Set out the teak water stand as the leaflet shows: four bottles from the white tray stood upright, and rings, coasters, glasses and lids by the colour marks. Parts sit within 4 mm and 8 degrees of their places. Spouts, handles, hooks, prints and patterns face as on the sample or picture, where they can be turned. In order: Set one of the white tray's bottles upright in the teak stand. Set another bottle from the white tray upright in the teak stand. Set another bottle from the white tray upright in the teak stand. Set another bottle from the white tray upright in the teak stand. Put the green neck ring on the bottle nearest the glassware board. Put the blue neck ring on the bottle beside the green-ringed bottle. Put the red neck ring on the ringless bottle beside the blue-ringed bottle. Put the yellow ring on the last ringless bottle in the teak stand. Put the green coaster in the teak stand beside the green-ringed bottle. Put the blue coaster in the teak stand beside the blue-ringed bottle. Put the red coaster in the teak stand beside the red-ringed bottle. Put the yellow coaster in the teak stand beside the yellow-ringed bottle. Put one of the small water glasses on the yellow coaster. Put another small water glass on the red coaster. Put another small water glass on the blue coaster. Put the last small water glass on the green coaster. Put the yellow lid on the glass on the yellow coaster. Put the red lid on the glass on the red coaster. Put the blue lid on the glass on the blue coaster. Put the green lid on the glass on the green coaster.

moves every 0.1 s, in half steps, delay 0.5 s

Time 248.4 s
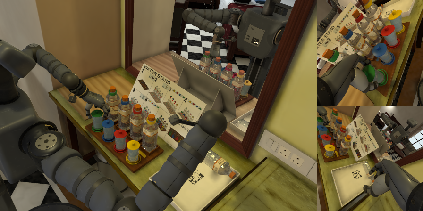C539 R544667405500600499516501599023t515520624i515574626m506544574r490540566l478539560e495662336 L440721496499600501401499487052t516488624i523422625m506420626r490459560l478460554e355671547

L497500505t500496500m500503500r500501502
L497500505t500497500m500502500
L497500503t500493500i500504500m500504500r500500499l500499499
Lt500501500i500501500m500502500r500499500l500500501
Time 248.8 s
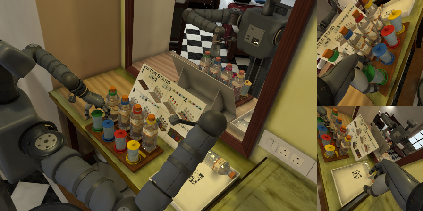C539 R544667405500600499516501599023t515520624i515574626m506544574r490540566l478539560e495662336 L439721496499600501401499487069t515495624i523412625m506411626r490459564l479462557e355671547

Lt500502500m500501500
Lt500497500i500504500m500504500r500500501
Lt500496500i500505500m500505500
Li500505500
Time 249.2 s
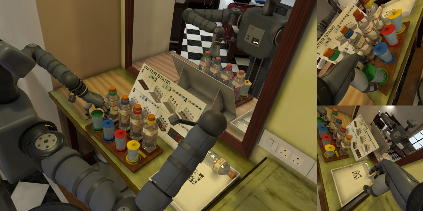C539 R544667405500600499516501599023t515520624i515574626m506544574r490540566l478539560e495662336 L439721497499600500401500487061t515490624i523415625m506414625r490460566l479461559e354671547

Lt500496500i500505500m500505500
Lt500496500i500505500m500505500
Lt500496500i500505500m500505500
Lt500498500i500501500m500501500
Lt500493499i500502500m500502499r500500498l501500498
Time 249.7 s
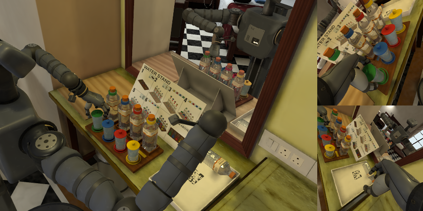C539 R544667405500600499516501599023t515520624i515574626m506544574r490540566l478539560e495662336 L439721497499600500401499487052t515487624i523419625m506419625r490460566l478461560e354671547

Lt501488498i500504499m500504498r500500497l501500497
Lt501487498i499506499m500506498
Lt501487498i499507499m500507499r500500497l501500497
Lt500487498r500500497
Lm500507499l501499497
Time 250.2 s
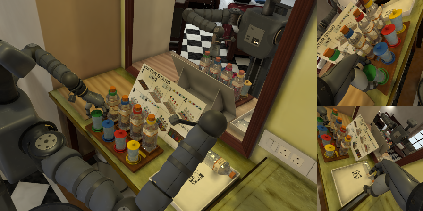C539 R544667405500600500516501599023t515520624i515574626m506544574r490540566l478539560e495662336 L439721497499600501401500487046t515485625i524423625m506423626r490460566l478461560e354671547

L500498502r500500497
L500496502
L500496500r500500497l500500498
L500496500
hold
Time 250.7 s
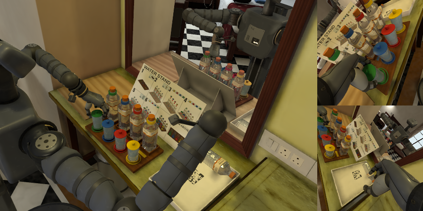C539 R544667405500600499516501599023t515520624i515574626m506544574r490540566l478539560e495662336 L439721497499600500401499487044t515483624i523424625m506423625r490460562l479461556e354671547

L500496500t501487498r499499498l500499499
hold
hold
L501498496r500498499l500499499
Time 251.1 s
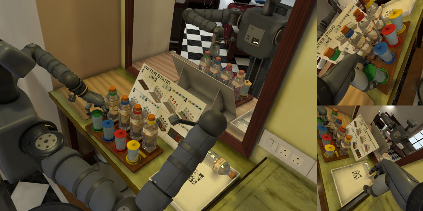C539 R544667405500600499516501599023t515520624i515574626m506544574r490540566l478539560e495662336 L439721497499600500401499486044t515483624i523424625m506423625r491460559l480460554e354671547

L502498492
L502498492
L504500493
hold
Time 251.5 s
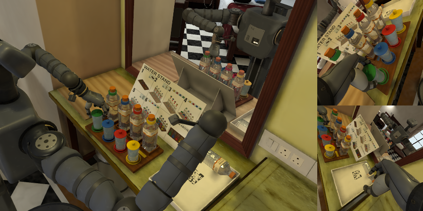C539 R544667405500600499516501599023t515520624i515574626m506544574r490540566l478539560e495662336 L439721497499600501401499487044t515483624i523424625m506423625r490459557l479460552e354670547

L500500498
hold
hold
hold
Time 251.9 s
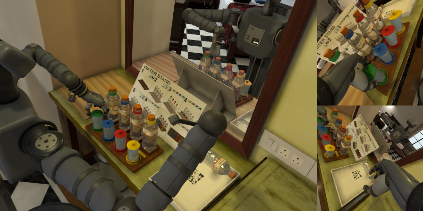C539 R544667405500600499516501599023t515520624i515574626m506544574r490540566l478539560e495662336 L439720496499600501401499487044t515483624i523424625m506423625r490458556l478459551e355670547

L500500500
L500502502
hold
L498502500t501490499i500505500m500505499
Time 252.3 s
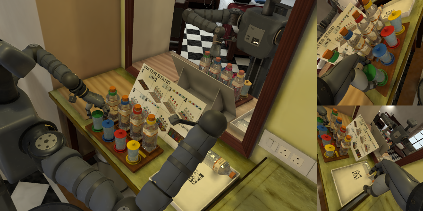C539 R544667405500600499516501599023t515520624i515574626m506544574r490540566l478539560e495662336 L440721495499600500401499487044t515483624i523424625m506423625r490458556l478459551e356671547

Lt500497500i500502500m500502500
Lt500501500i500499500m500499500
Lt500502500i500498500m500498500
Lt500503500i500496500m500496500
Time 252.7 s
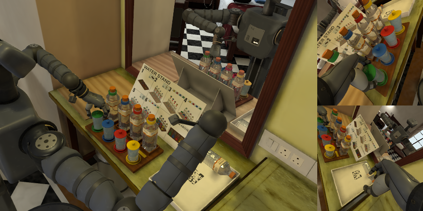C539 R544667405500600499516501599023t515520624i515574626m506544574r490540566l478539560e495662336 L440721495499600501401499487044t515483624i523424625m506423625r490458556l478459551e356671547

Lt500504500i500495500m500496500
Lt500511500i500489500m500489500r500500503l500500503
Lt500510500i500490500m500490500r500501504l500501503
Lr500500505l501502506
Lr500500504
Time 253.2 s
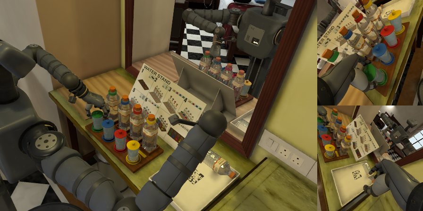C539 R544667405500600500516501599023t515520624i515574626m506544574r490540566l478539560e495662336 L440721495499600501401500487048t515485624i524422626m506422625r490458556l478459551e356671547

Lr500500504l500500503
Lr500500502l500500502
Lr500500502l500500502
hold
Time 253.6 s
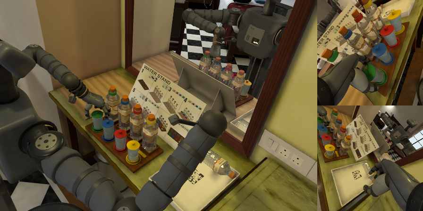C539 R544667405500600499516501599023t515520624i515574626m506544574r490540566l478539560e495662336 L440721495499600501401499487069t515495625i524411626m506411626r490458559l478459554e356671547

Lr500501501
Lr500501501
hold
Lr500501501
hold
L500496502
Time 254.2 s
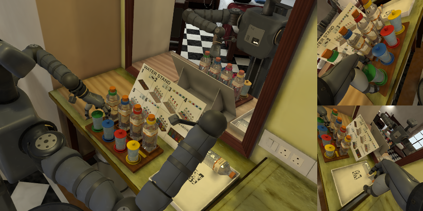C539 R544667405500600499516501599023t515520624i515574626m506544574r490540566l478539560e495662336 L440721495499600501401499487072t515496624i524410626m506410625r490459565l479460559e356671547

L500484502e498484501
L500470500e500478502
L498452500e500466502
L493440502t500501500i500499500m500499500
L476434515
L455436526t500502500i500498500m500498500
L436440536
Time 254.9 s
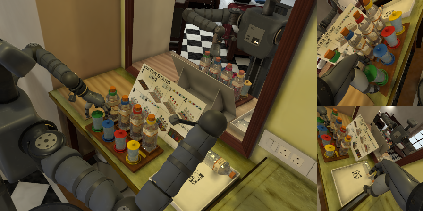C539 R544667405500600499516501599023t515520624i515574626m506544574r490540566l478539560e495661336 L440719496499600500401500487072t515496624i524410626m506410625r490460566l479460559e355670547

L426446540
L436456534
L453468525
L471482516
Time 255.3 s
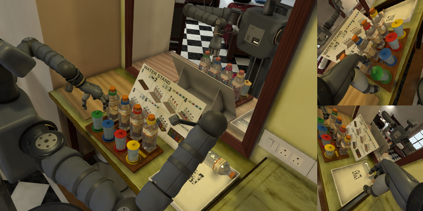C539 R544667405500600500516501599023t515520624i515574626m506544574r490540566l478539560e495661336 L436706497500600501401500486073t515497624i524409626m506409625r490460566l479460559e353662547

L485490509
L495496505
hold
hold
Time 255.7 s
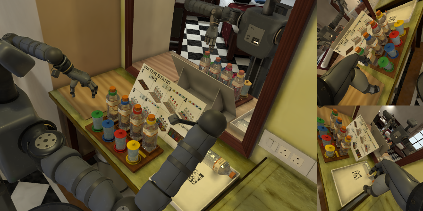C539 R544667405500600500516501599023t515520624i515574626m506544574r490540566l478539560e495661336 L422696505500600501401500487075t515498624i524408626m506408625r490460566l479460559e332658546

hold
hold
hold
hold
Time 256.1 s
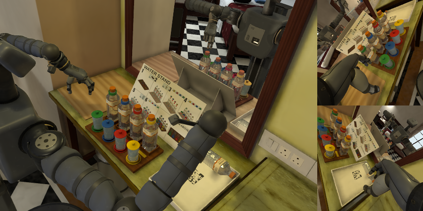C539 R544667405500600499516501599023t515520624i515574626m506544574r490540566l478539560e495661336 L419694507500600501401500487075t515498624i524408626m506408625r490460566l479460559e326658544

hold
hold
hold
hold
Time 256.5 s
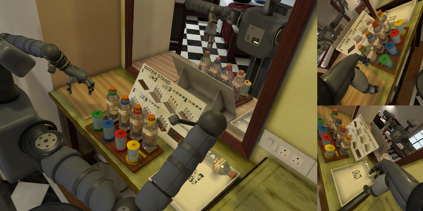C539 R544667405500600499516501599023t515520624i515574626m506544574r490540566l478539560e495661336 L419694507499600501401500487075t515498624i524408626m506408625r490460566l479460559e326658544

hold
hold
hold
hold
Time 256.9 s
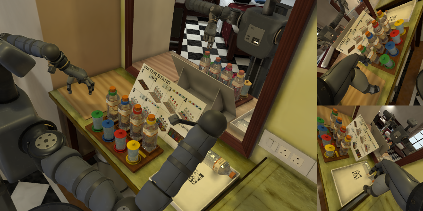C539 R544667405500600499516501599023t515520624i515574626m506544574r490540566l478539560e495661336 L419694507499600501401499487075t515498624i524408626m506408625r490460566l479460559e326658544

done
